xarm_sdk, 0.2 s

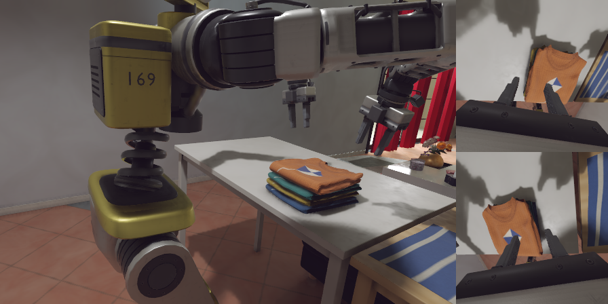R 530 -120 958, 5 28 -96, 0 -96 -28, 52. L 531 145 963, 2 -21 -98, 1 -98 21, 51. Base. Camera -197 -565 1130, 51 81 -28, 86 -51 6
right.set_servo_cartesian([529.6, -120.1, 958.2, -163.6, -2.6, -0.8])
right.set_gripper_position(401)
left.set_servo_cartesian([531.3, 145.4, 963.3, 167.6, -1.2, 0.9])
left.set_gripper_position(397)
base.move(0.0, 0.0, 0.0)

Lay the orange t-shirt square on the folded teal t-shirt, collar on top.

right.set_servo_cartesian([505.6, -123.6, 960.8, -163.4, -1.9, -0.5])
right.set_gripper_position(440)
left.set_servo_cartesian([510.4, 147.5, 969.0, 167.5, 0.1, 0.9])
left.set_gripper_position(443)
